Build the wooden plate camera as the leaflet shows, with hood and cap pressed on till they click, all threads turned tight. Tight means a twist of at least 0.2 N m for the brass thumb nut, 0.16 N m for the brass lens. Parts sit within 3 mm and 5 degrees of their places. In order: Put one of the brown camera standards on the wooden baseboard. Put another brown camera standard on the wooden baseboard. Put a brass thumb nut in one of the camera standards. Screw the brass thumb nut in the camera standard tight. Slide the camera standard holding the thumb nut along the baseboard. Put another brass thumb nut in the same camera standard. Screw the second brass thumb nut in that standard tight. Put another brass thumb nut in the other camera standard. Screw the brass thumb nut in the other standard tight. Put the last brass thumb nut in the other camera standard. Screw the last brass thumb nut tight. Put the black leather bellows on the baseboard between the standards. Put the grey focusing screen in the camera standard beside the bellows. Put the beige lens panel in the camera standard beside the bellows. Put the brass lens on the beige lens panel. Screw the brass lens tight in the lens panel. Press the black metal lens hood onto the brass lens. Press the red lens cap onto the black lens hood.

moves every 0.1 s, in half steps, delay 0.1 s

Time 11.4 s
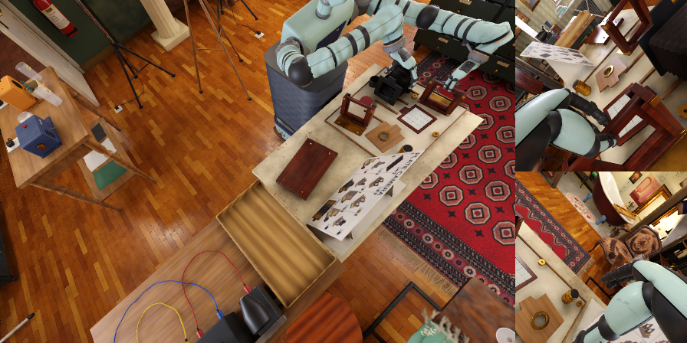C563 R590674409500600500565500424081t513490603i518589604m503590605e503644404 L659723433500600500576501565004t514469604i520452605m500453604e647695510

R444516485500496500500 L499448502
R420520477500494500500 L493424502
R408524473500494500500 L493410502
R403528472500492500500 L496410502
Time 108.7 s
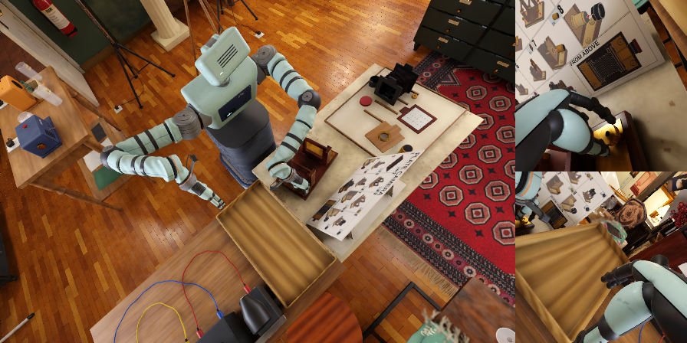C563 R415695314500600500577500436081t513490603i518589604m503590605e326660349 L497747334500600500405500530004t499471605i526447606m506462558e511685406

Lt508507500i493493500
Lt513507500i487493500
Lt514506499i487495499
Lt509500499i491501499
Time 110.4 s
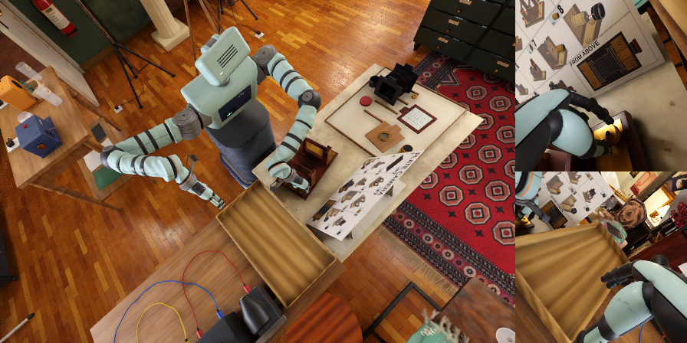C563 R415695314500600500577500436081t513490603i518589604m503590605e326660349 L497747335500600500405500530004t502471605i524447605m506462558e511685406

Lt496501500i504499500
Lt498503500i501497500
Lt504506500i495494500
Lt512508500i489493500
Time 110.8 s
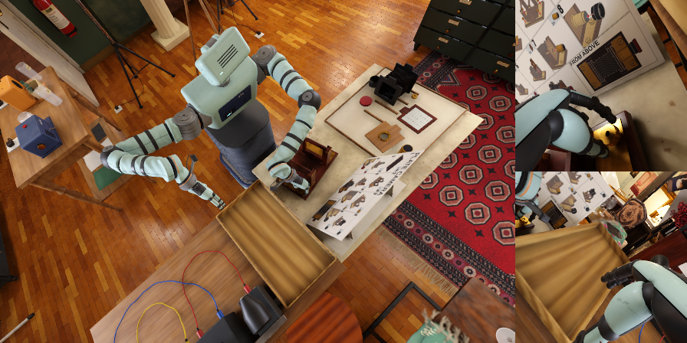C563 R415695314500600500577500436081t513490603i518589604m503590605e326660349 L497747335500600500405500530005t498472605i528446605m506462558e511685406

Lt515506500i486494500
Lt512502499i490499499
Lt506496499i495505499
Lt502490498i499510498
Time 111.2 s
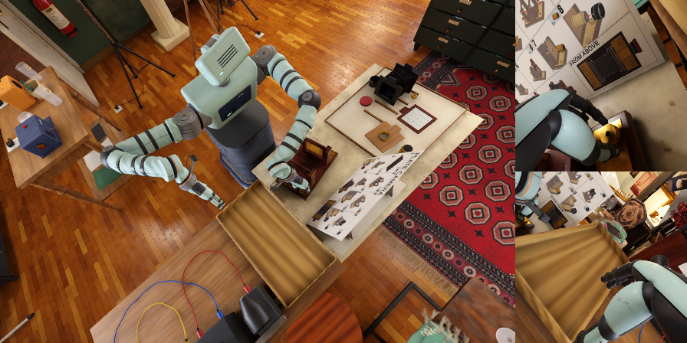C563 R415695314500600500577500436081t513490603i518589604m503590605e326660349 L497747335500600500405500530015t512478605i514439605m506462558e511685406

Lt501488498i501512498
Lt498490498
Lt497490498i502511498
Lt496490498i503511498
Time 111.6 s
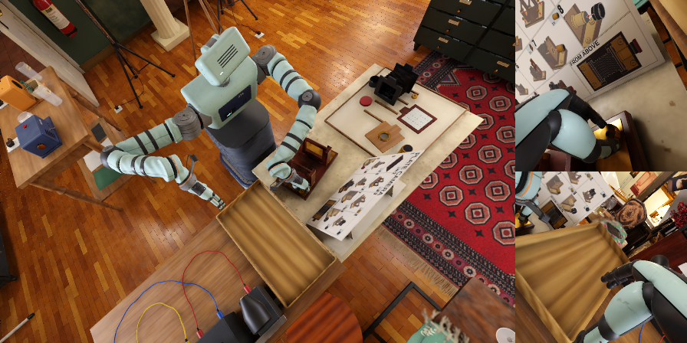C563 R415695314500600500577500436081t513490603i518589604m503590605e326660349 L497747335500600500405500530010t514475605i512443605m506462558e511685406

Lt496489497i505511497
Lt496488497i505512497
Lt497487498i505512497
Lt498487498i503513497
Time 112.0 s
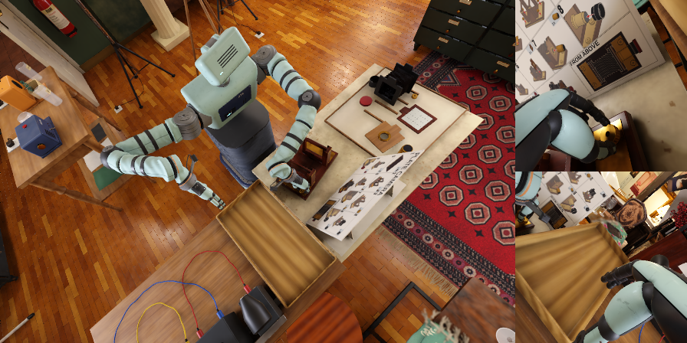C563 R415695314500600500577500436081t513490603i518589604m503590605e326660349 L497747334500600500405500530008t508474605i518444605m506462558e511685406

Lt499486498i501513497
hold
Lt496498500i503502500
Lt495501500i504499500
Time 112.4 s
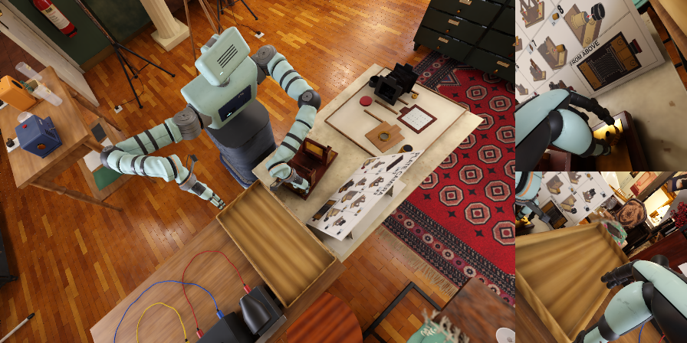C563 R415695314500600500577500436081t513490603i518589604m503590605e326660349 L497747334500600500405500530003t502470605i524447605m506462558e511685406

Lt496502500i503498500
Lt502505500i499495500
Lt509507500i492493500
Lt514507500i486493500
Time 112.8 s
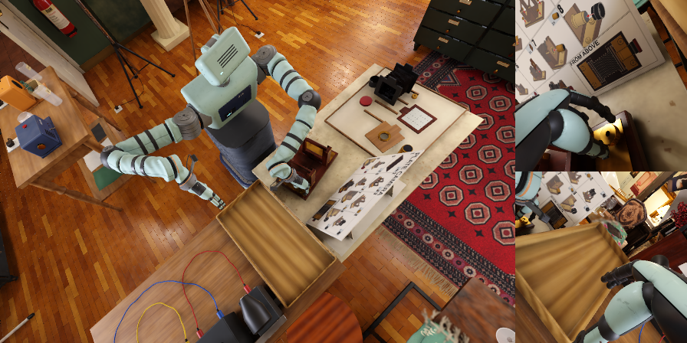C563 R415695314500600500577500436081t513490603i518589604m503590605e326660349 L497747335500600500405500530006t498472605i527445606m506462558e511685406

Lt513504499i487497499
Lt508499499i492502499
Lt504493499i498509499
Lt501489498i501512498
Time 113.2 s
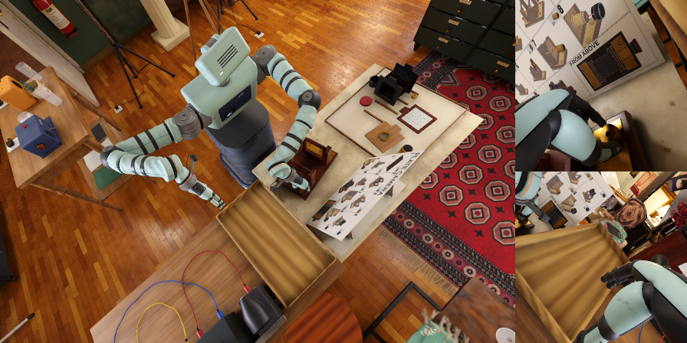C563 R415695314500600500577500436081t513490603i518589604m503590605e326660349 L497747335500600500405500530013t513477604i512441605m506462558e511685406

Lt499489498i502512498
Lt498490498
Lt497490498i503511498
Lt497489497i504511497
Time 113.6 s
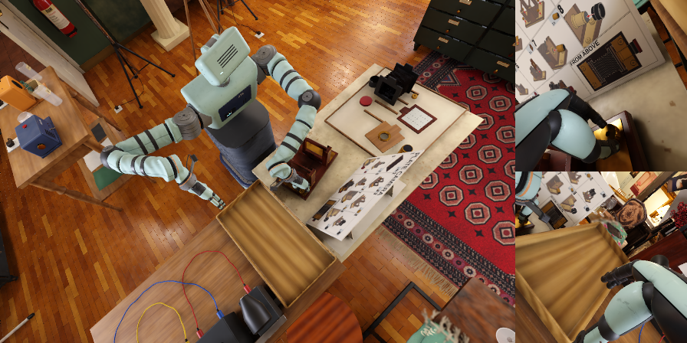C563 R415695314500600500577500436081t513490603i518589604m503590605e326660349 L497747335500600500405500530010t513475605i513443605m506462558e511685406

Lt497488497i505512497
Lt497487498i505512497
Lt497487498i503513497
Lt499486498i502513497
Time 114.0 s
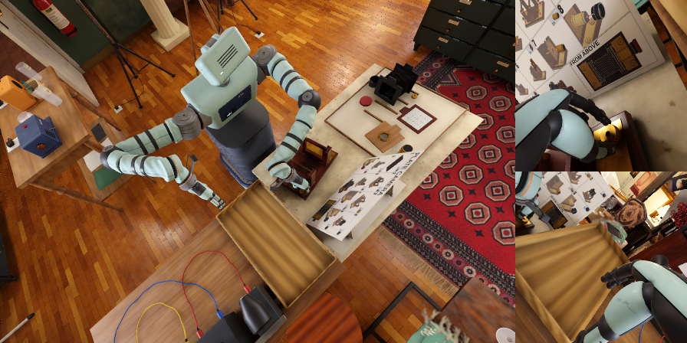C563 R415695314500600500577500436081t513490603i518589604m503590605e326660349 L497747335500600500405500530007t506473605i520444606m506462558e511685406

L500498503i500513497
Lt497497500i503503500
Lt496501500i504500500
Lt496502500i504498500
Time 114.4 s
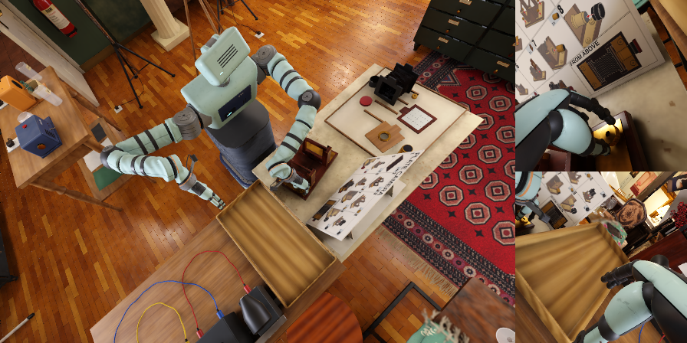C563 R415695314500600500577500436081t513490603i518589604m503590605e326660349 L497747334500600500405500530003t500470605i525448606m506462558e511685406

Lt499504500i500496500
Lt506506500i494493500
Lt513507500i488493500
Lt515506500i486495500
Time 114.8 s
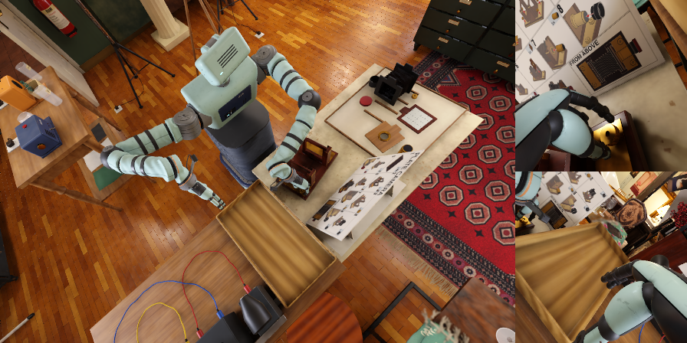C563 R415695314500600500577500436081t513490603i518589604m503590605e326660349 L497747335500600500405500530010t502475605i524442606m506462558e511685406

Lt510502499i490500499
Lt505495499i496506499
Lt501489498i500511498
Lt501488498i502512498
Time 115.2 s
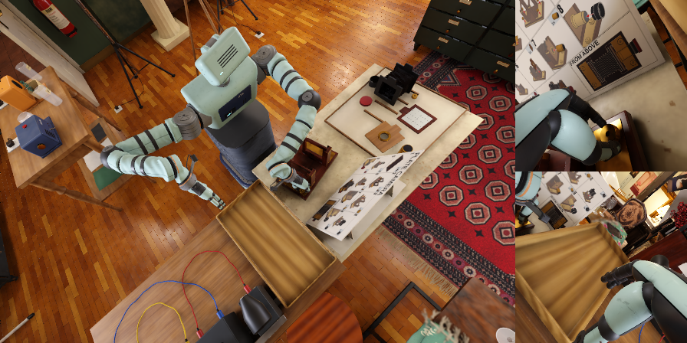C563 R415695314500600500577500436081t513490603i518589604m503590605e326660349 L497747335500600500405500530012t514476604i512442605m506462558e511685406

Lt498490498
Lt497490498
Lt496489497i503511497
Lt496488497i504512497
Lt496488497i505512497
Lt497487498i504513497
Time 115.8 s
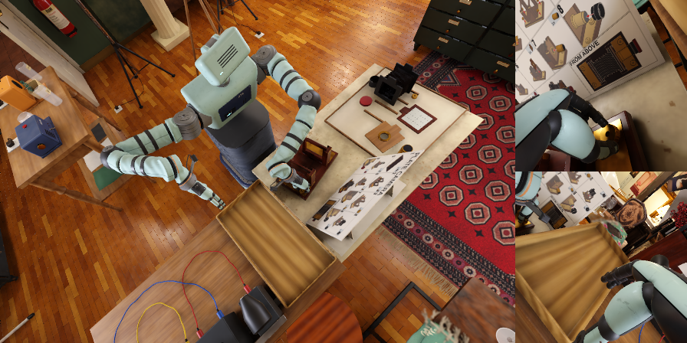C563 R415695314500600500577500436081t513490603i518589604m503590605e326660349 L497747334500600500405500530010t510475605i515443605m506462558e511685406

Lt498486498i503513497
Lt499486498i501513497
hold
Lt496499500i503501500
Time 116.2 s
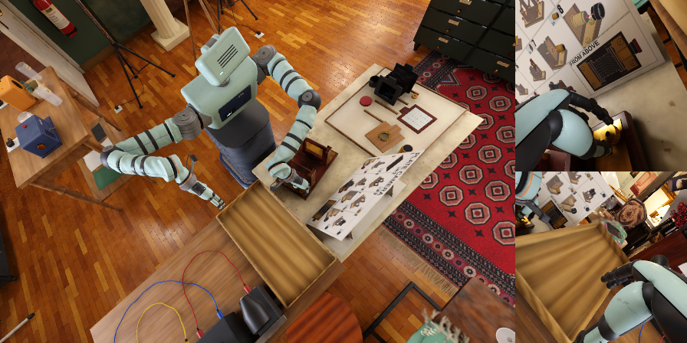C563 R415695314500600500577500436081t513490603i518589604m503590605e326660349 L497747334500600500405500530004t502471605i523447605m506462558e511685406

Lt495502500i504498500
Lt498503500i503497500
Lt503506500i497494500
Lt510507500i490493500
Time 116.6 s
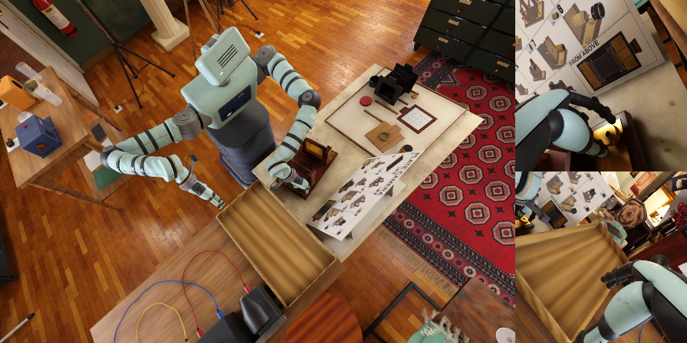C563 R415695314500600500577500436081t513490603i518589604m503590605e326660349 L497747335500600500405500530004t498471605i527447605m506462558e511685406

Lt514507500i486494500
Lt513503500i489498500
Lt507497499i494504499
Lt503491498i499510498
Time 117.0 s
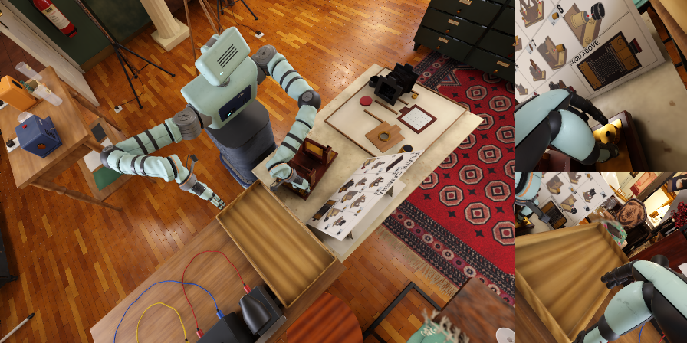C563 R415695314500600500577500436081t513490603i518589604m503590605e326660349 L497747335500600500405500530015t511478605i514439606m506462558e511685406

Lt501488498i501512498
Lt498489498i501511498
Li502511498
Lt497490497i503511497
Lt497489497i504511497
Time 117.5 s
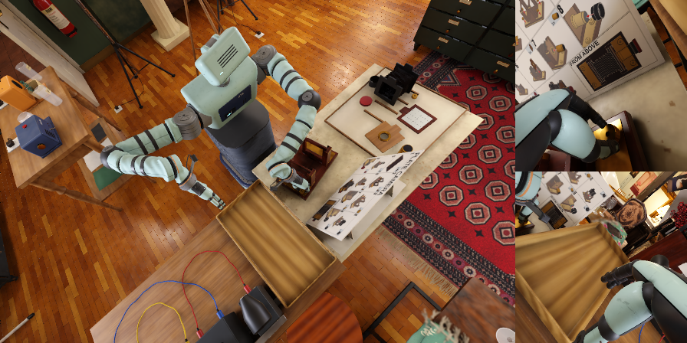C563 R415695314500600500577500436081t513490603i518589604m503590605e326660349 L497747334500600500405500531010t512475605i512443605m506462558e511685406

Lt497488497i505512497
Lt497487497i505512497
Lt497486498i503513497
Li501513497
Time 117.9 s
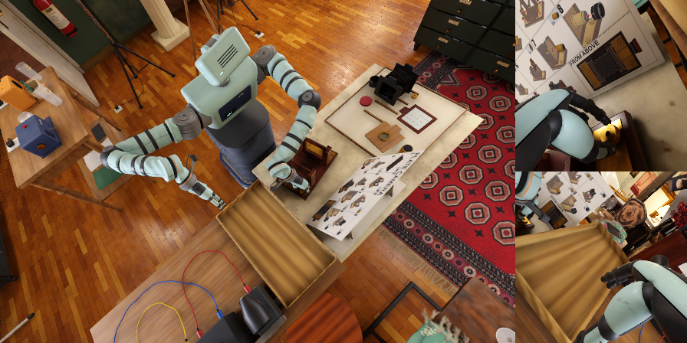C563 R415695314500600500577500436081t513490603i518589604m503590605e326660349 L497747335500600500405500530008t506474605i520444605m506462558e511685406

Lt500486498i500513497
Lt496497500i503503500
Lt495500500i504499500
Lt496502500i503498500
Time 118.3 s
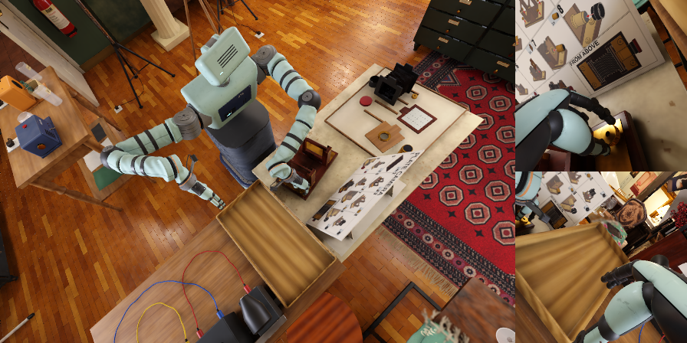C563 R415695314500600500577500436081t513490603i518589604m503590605e326660349 L497747334500600500405500530003t501470605i525448606m506462558e511685406

Lt501504500i500496500
Lt508507500i493493500
Lt514508500i487493500
Lt514506500i486495500
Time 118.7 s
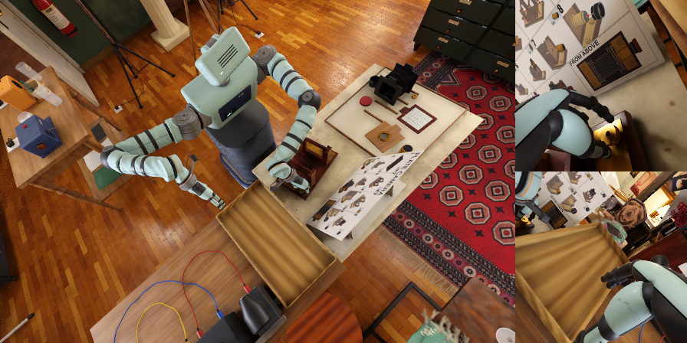C563 R415695314500600500577500436081t513490603i518589604m503590605e326660349 L497747335500600500405500530010t503475605i523442606m506462558e511685406

Lt509500499i491501499
Lt504493499i497508499
Lt501488498i501512498
Lt498489498i502512498
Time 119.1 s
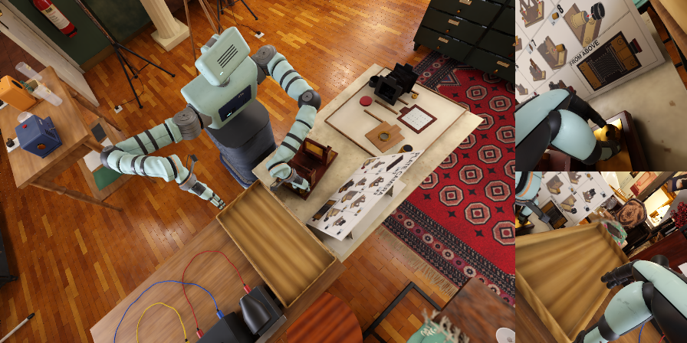C563 R415695314500600500577500436081t513490603i518589604m503590605e326660349 L497747335500600500405500530011t514476605i512442605m506462558e511685406

hold
Lt498490497
Lt498490497i503511497
Lt497489497i504511497
Li504512497
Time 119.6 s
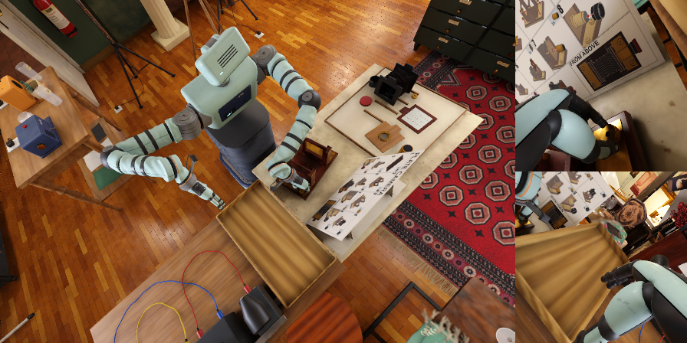C563 R415695314500600500577500436081t513490603i518589604m503590605e326660349 L497747334500600500405500530010t511475605i514443606m506462558e511685406

Lt497488498i503512497
Lt498487498i503512497
Lt499487498
Lt497498500i503502500
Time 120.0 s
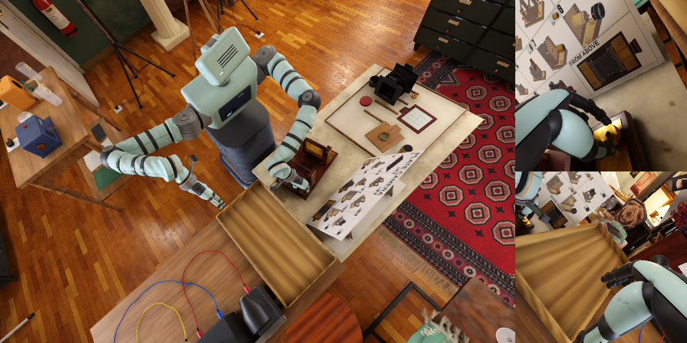C563 R415695314500600500577500436081t513490603i518589604m503590605e326660349 L497747335500600500405500530007t506474605i521445606m506462558e511685406

Lt497501500i503499500
Lt496502500i503498500
Lt499503499i501497499
Lt504504500i496496500
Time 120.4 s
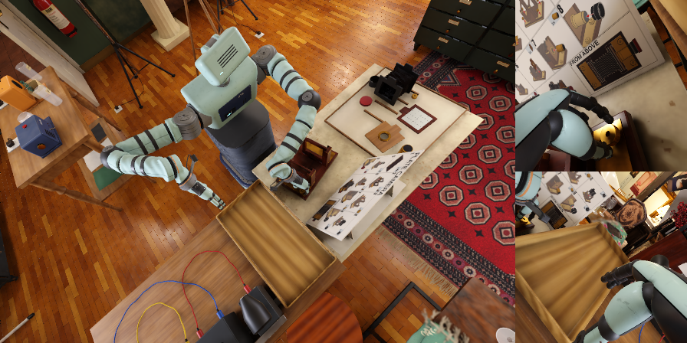C563 R415695314500600500577500436081t513490603i518589604m503590605e326660349 L497747335500600500405500530009t501475605i524444606m506462558e511685406

Lt509505500i491495500
Lt511504500i488497500
Lt509500500i492500500
Lt505495499i497506499
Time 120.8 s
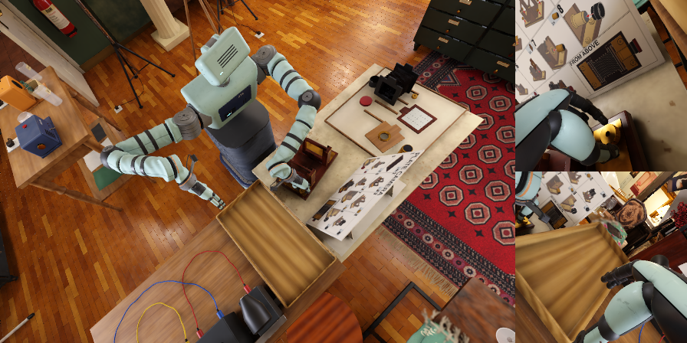C563 R415695314500600500577500436081t513490603i518589604m503590605e326660349 L497747335500600500405500530016t511479605i514439605m506462558e511685406

Lt502489498i500511498
Lt500487498i501512498
Lt498490498
hold
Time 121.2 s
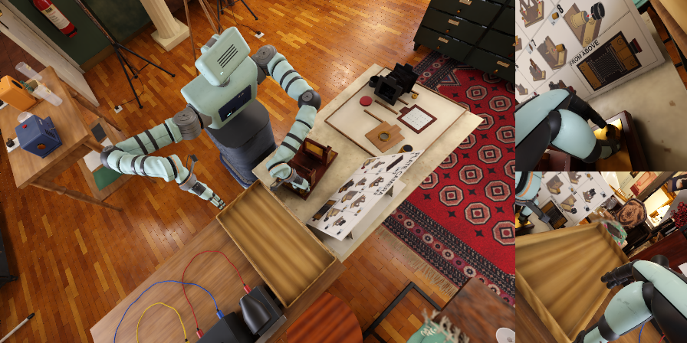C563 R415695314500600500577500436081t513490603i518589604m503590605e326660349 L497747335500600500405500530010t514475605i512443605m506462558e511685406

Li502511497
Lt498490497
Lt498490497i503511497
L499498504t498490497
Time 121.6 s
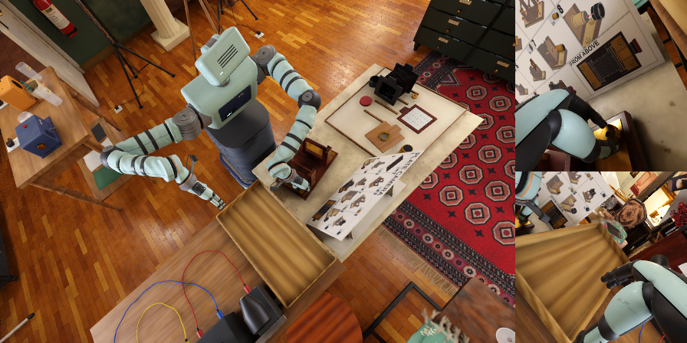C563 R415695314500600500577500436081t513490603i518589604m503590605e326660349 L497747334500600500405500530010t512475605i513443605m506462558e511685406

hold
Lt498490497i502511497
hold
Lt499501500i502499500
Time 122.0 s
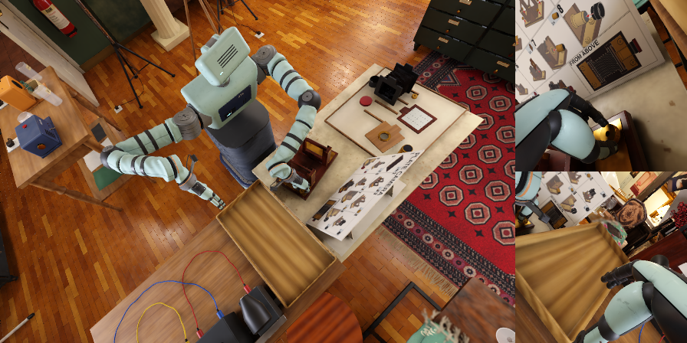C563 R415695314500600500577500436081t513490603i518589604m503590605e326660349 L497747335500600500405500530010t511475605i515443605m506462558e511685406

Lt499504500i501496500
Lt500504500
Lt501504500i499498500
Lt503502500i497499500
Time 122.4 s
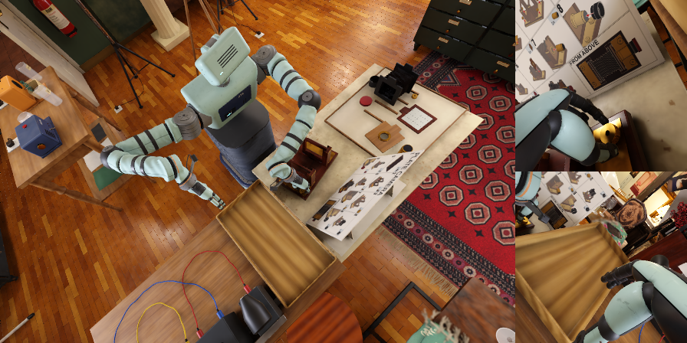C563 R415695314500600500577500436081t513490603i518589604m503590605e326660349 L497747335500600500405500530014t509478604i517439605m506462558e511685406

Lt505501500i496499500
Lt504499500i496501500
Lt502496500i498504500
Lt501491499i501509499
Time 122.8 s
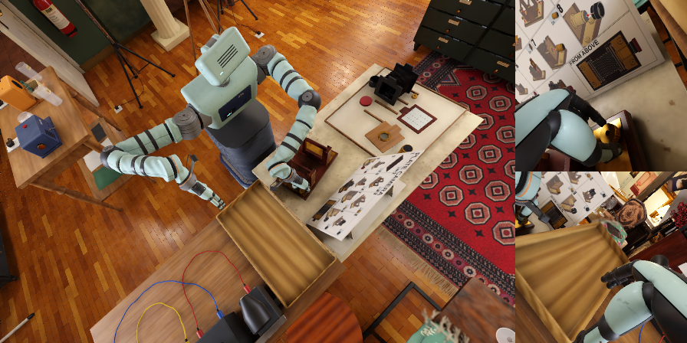C563 R415695314500600500577500436081t513490603i518589604m503590605e326660349 L497747335500600500405500530016t514479605i512439605m506462558e511685406

Lt501488498i502512498
Lt498490498i502512498
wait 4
Lt498490497
Li502511497
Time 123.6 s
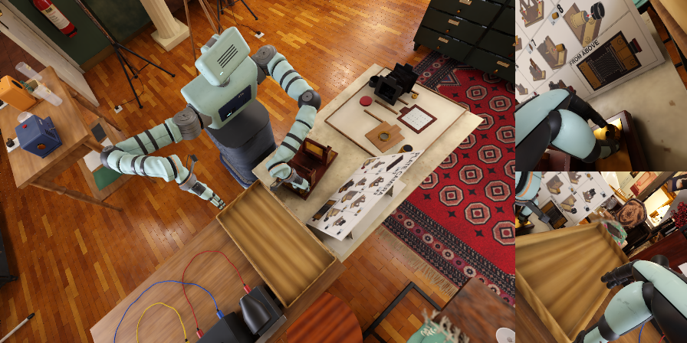C563 R415695314500600500577500436081t513490603i518589604m503590605e326660349 L497747335500600500405500530010t513475605i513443606m506462558e511685406

hold
hold
Lt501491498i501510497
Lt501497499i501504499
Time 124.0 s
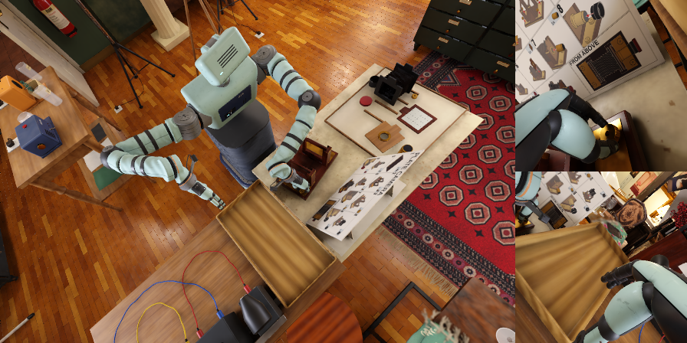C563 R415695314500600500577500436081t513490603i518589604m503590605e326660349 L497747335500600500405500530009t512474605i514443606m506462558e511685406

Lt500503500i501498500
Lt499505500i500496500
hold
Lt500503500
Lt501501500
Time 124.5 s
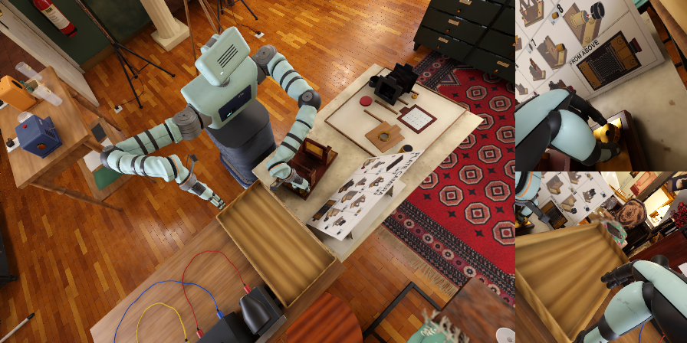C563 R415695314500600500577500436081t513490603i518589604m503590605e326660349 L497747335500600500405500530015t512479605i514439606m506462558e511685406

hold
Lt500501500i500501500m500500501
Lt500502500i499502500m500501504
hold
Lt500497500i499502500m500501503
Lt501495500i500506500
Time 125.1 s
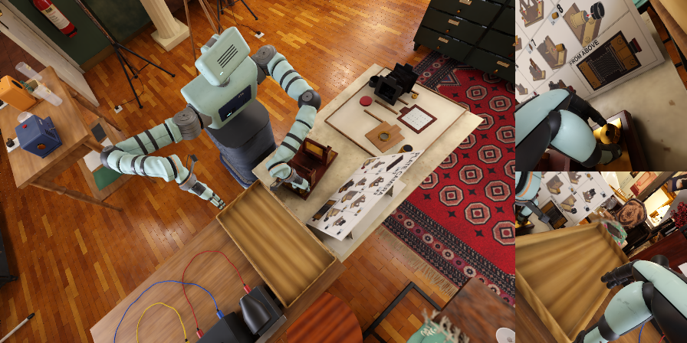C563 R415695314500600500577500436081t513490603i518589604m503590605e326660349 L497747335500600500405500530017t512481605i513440606m506463560e511685406

Lt500495500i500506500
Lt500495500i500501500
Lt500496500
Lt501498499i501507498
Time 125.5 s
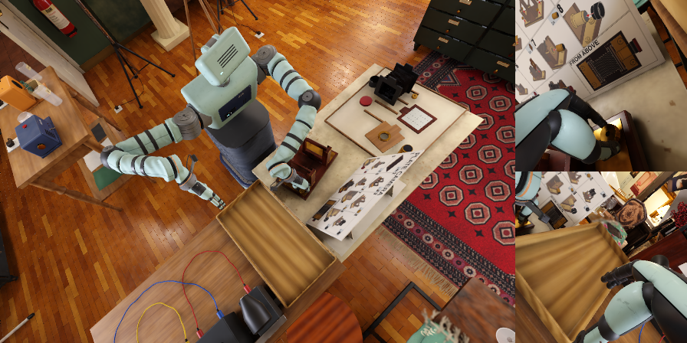C563 R415695314500600500577500436081t513490603i518589604m503590605e326660349 L497747335500600500405500530011t513476605i512442606m506464562e511685406

Lt501495498i502512497m500500498
Lt501494498i502513497m500500497
Lt500493498
Li501511498m500500497
Lm500500497
Lt501493498
